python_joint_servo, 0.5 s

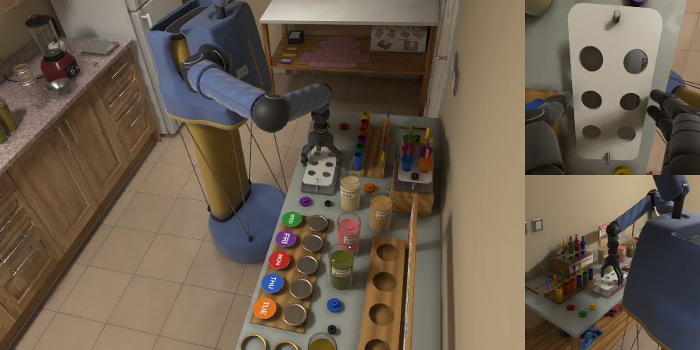R joints 103 29 -118 129 -67 -4 -9, 549 -98 68, 0 -1 -100, -97 -26 1, 131, tips 0 -80 177, 15 73 178, -15 73 178. Torso joints 699. Base. Camera 1220 -1433 1397, -44 59 -68, 85 51 -11
arm.servo_j([1.799, 0.510, -2.055, 2.250, -1.174, -0.069, -0.156])
arm.gripper.move(0.131)
arm.move_thumb(0.000, -0.080, 0.177)
arm.move_index(0.015, 0.073, 0.178)
arm.move_middle(-0.015, 0.073, 0.178)
torso.move(0.699)
base.move(0.000, 0.000, 0.000)

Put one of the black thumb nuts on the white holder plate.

arm.servo_j([1.811, 0.514, -2.046, 2.257, -1.180, -0.055, -0.152])
arm.gripper.move(0.113)
arm.move_thumb(0.000, -0.067, 0.177)
arm.move_index(0.015, 0.067, 0.178)
arm.move_middle(-0.015, 0.067, 0.178)
